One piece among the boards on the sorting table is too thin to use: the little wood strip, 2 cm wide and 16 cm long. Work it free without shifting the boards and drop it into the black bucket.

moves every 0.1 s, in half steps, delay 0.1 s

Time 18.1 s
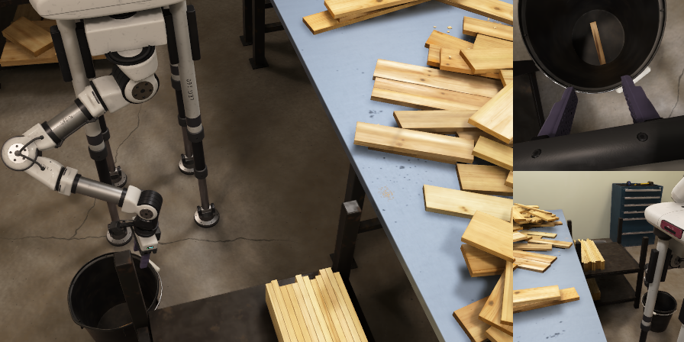C549 R413902511477597489459500591055e344812535

hold
hold
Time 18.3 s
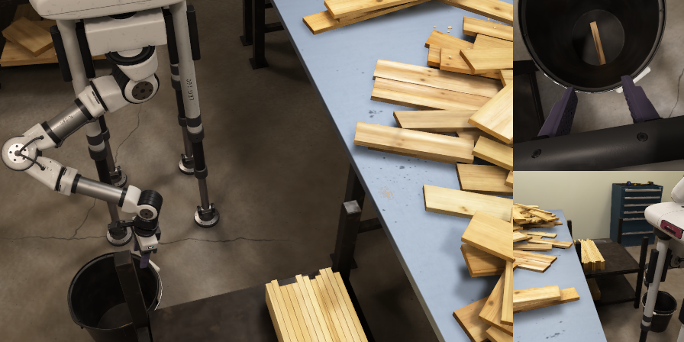C549 R413902511477597489459500591055e344812535

hold
hold
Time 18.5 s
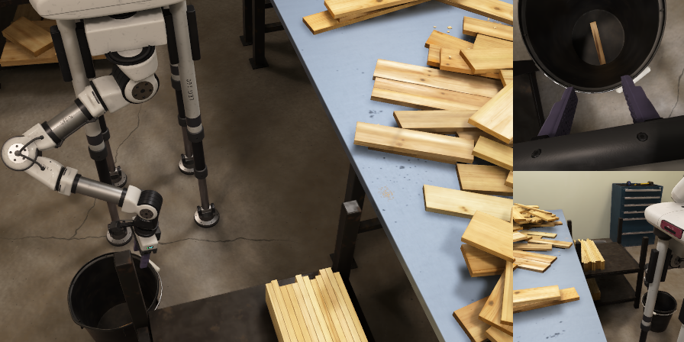C549 R413902511477597489459500591055e344812535

hold
hold
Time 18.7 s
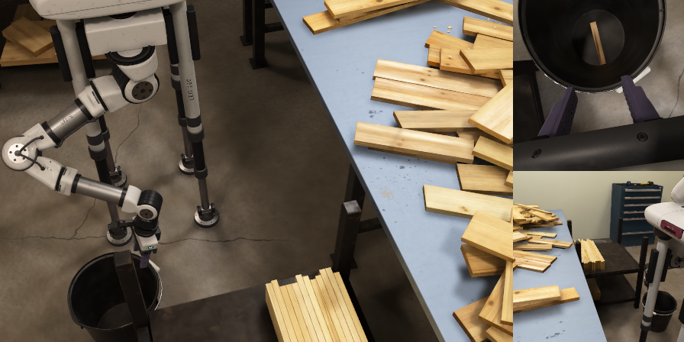C549 R413902511477597489459500591055e344812535

done
